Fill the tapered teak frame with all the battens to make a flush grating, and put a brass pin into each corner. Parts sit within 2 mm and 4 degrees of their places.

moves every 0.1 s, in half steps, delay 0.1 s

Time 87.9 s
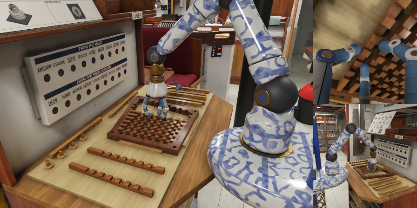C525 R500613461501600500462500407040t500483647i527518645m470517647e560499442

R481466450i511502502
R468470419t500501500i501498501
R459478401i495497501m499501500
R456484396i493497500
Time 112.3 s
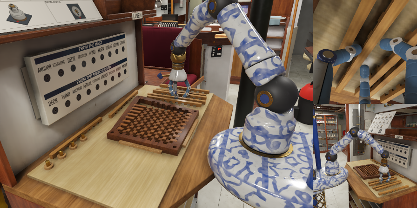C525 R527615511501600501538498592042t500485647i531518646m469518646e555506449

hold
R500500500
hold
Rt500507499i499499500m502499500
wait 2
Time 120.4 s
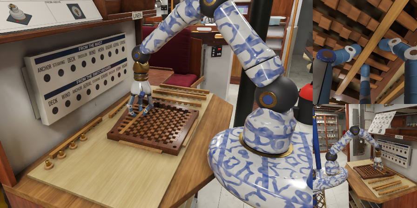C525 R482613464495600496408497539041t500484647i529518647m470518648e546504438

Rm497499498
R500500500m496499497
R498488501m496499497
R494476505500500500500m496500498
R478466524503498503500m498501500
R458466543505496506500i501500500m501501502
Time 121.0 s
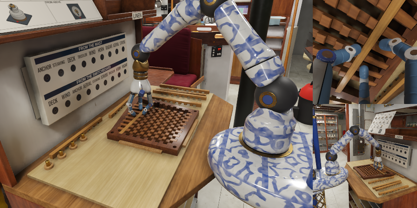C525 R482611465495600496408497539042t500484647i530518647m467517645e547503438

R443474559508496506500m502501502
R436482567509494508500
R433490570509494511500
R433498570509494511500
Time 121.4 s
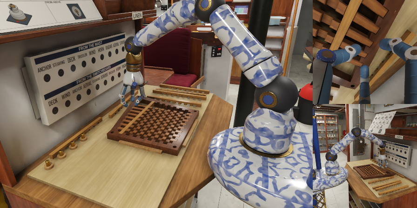C525 R471605476491600501407492535042t500484647i530518647m468518646e542508441

R438508566508494509500
R444518558508496509500
R464526538
R485526516504498505500
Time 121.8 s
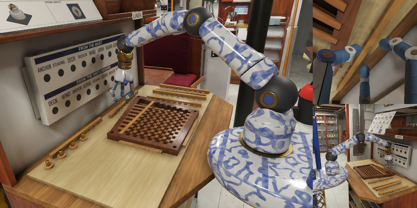C525 R458606490486599505406485531042t500484647i530518647m469518646e535520447

R494518502
hold
hold
hold
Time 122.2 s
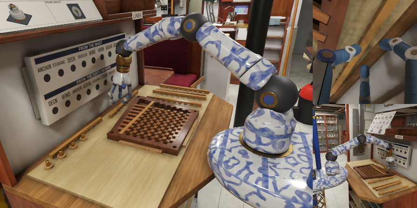C525 R456610492484598507406483530042t500484647i530518647m469518646e533524448

R502508499
R502516499
R500522500
R500524500
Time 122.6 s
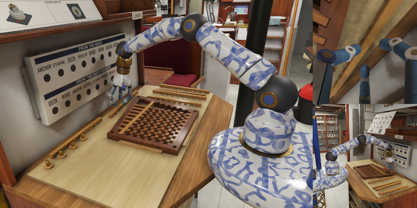C525 R456612492484598507406482530042t500484647i530518647m469518646e533524448

R500522500
R500516500
R500508500
hold
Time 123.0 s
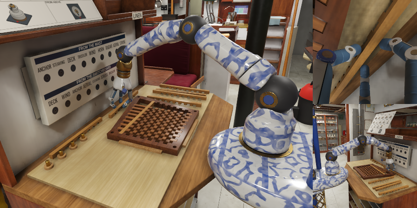C525 R456616492484598507406482530042t500484647i530518647m469518646e532525449

hold
hold
Rt500508500i499499500m502499500
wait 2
Rt500506499i499499499
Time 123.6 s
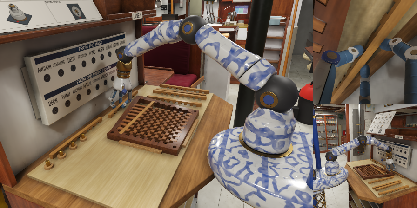C525 R456616492484598507406482530038t500489648i530518647m470518647e532526449

Rt500508497i498497498m502498500
Rt500510496i498496498m503496500
Rt500510495i497494498m504495500
Rt500510494i497493499m504493500
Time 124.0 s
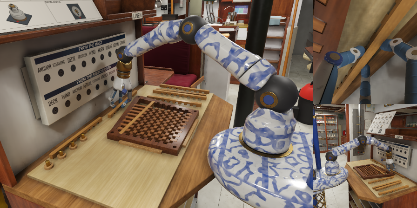C525 R456616492484598507406482530036t500492647i530519646m470519647e532526449

Rt500510493i497491499m503491499
hold
hold
hold
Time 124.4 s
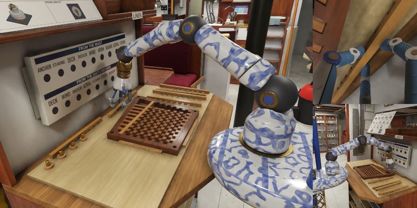C525 R456616492484598507406482530035t500491646i530517646m471518648e532526449

R500484500
R503466495
R516454476500502500500
R531454453500504497500
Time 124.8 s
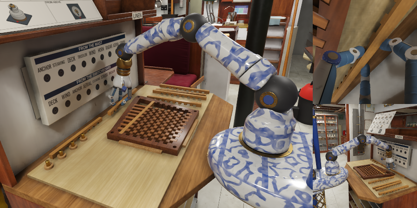C525 R456612491484598507406482530035t500491646i529517646m471518648e533524448

R544462431500504497500
R552476416500504497500
R556486411500506497500e541432452
R556492408499506496500e538440452
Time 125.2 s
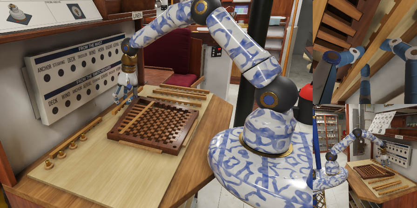C525 R466606477485598508407483533035t500491646i529517646m471518648e540509440

R557496410499506496500e535448449
R557500410499506496500e533454449
R554504412499504496500
R549510422499504496500
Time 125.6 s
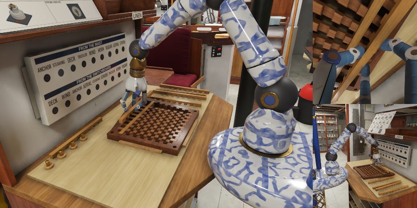C525 R477605458487599509408484537035t500491646i529517646m471518648e548498430

R536518446500504497500
R519520470
R507514489
R500506497499500498500
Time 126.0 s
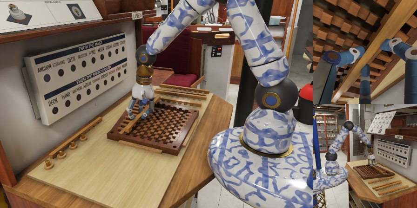C525 R483608448488599509409485539035t500491646i529517646m471518648e551493423

R500500500
hold
hold
R500502500
R500506500
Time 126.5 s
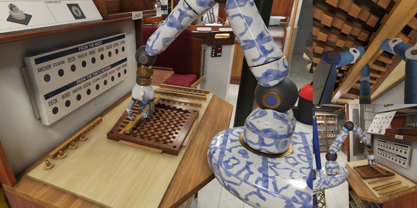C525 R483609448488599509409486539035t500491646i529517646m471518648e551494423

R500508500
R500510500503500500500
R497508497
R498506494500498500500
